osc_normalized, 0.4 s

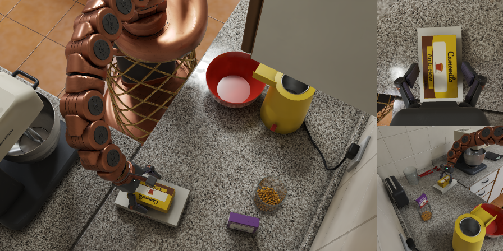R 682 -117 57, 30 42 -86, 82 -58 0, 92. Camera 1036 -93 1250, -41 10 -91, 26 97 -1

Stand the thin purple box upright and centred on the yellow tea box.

[-0.011, -0.014, 0.208, 0.002, 0.002, 0.007, -0.92]
